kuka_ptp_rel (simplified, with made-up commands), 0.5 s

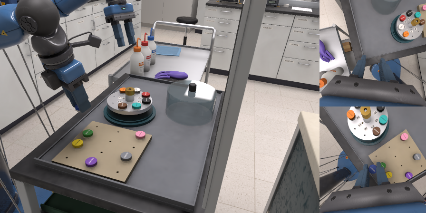R joints 11 -12 123 16 -101 123, 389 -215 99, 19 23 -95, 77 -64 0, 23. L joints -6 -3 124 11 -104 152, 448 134 158, 27 -22 -94, -62 -78 0, 40. Torso joints 833. Base. Camera 591 -760 417, -1 87 -50, 100 5 6

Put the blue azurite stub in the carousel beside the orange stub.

R: PTP_REL {A1 -18.99, A2 8.44, A3 -8.53, A4 -1.46, A5 1.94, A6 6.87}
R: GRIP(17.4)
L: PTP_REL {A1 0.02, A2 -0.10, A3 0.16, A4 0.01, A5 -0.01, A6 -0.01}
